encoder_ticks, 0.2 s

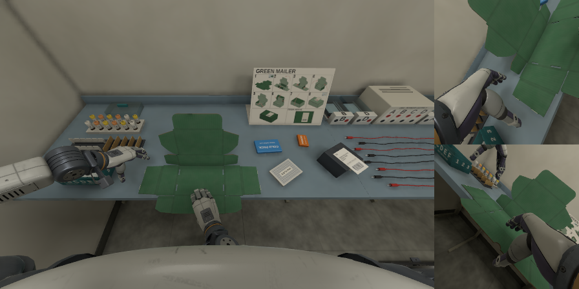R joints -1 21 -75 122 -47 -64 60, 296 69 20, 39 18 -90, 82 37 43, 89, tips 15 -4 125, 21 99 126, 4 100 125, -12 100 122, -28 100 105. L joints 44 89 -71 127 54 -32 20, 421 323 108, 8 5 -100, -84 53 -4, 96, tips 15 12 123, 21 -106 124, 4 -106 125, -12 -107 122, -28 -104 102. Torso joints 731. Base. Head 0 52. Camera 123 0 636, 62 0 -79, 0 -100 0
2031,2282,1195,3434,1511,1320,2726,89,15,-4,125,21,99,126,4,100,125,-12,100,122,-28,100,105,2551,3061,1236,3498,2658,1682,2277,96,15,12,123,21,-106,124,4,-106,125,-12,-107,122,-28,-104,102,731,0,0,2048,2047,2639

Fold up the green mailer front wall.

2032,2284,1196,3433,1510,1322,2727,83,15,-2,125,21,96,126,4,96,125,-13,97,122,-28,99,105,2552,3060,1236,3497,2663,1681,2275,96,15,12,123,21,-105,124,4,-106,125,-12,-107,122,-28,-104,102,731,0,0,2048,2046,2639
